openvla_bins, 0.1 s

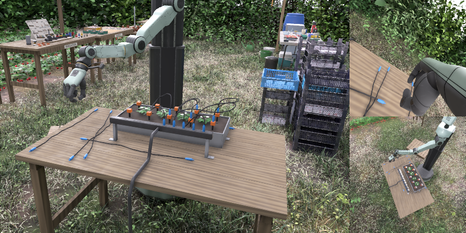R -495 -76 1550, -4 94 33, -39 29 -88, 9, tips 22 36 128, 23 77 131, 8 52 89, -13 48 80. Base. Camera 1507, 3 -93 -38

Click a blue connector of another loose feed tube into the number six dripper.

128 136 132 128 128 128 21 128 128 128 128 128 128 128 128 128 128 128 128 128 128 128
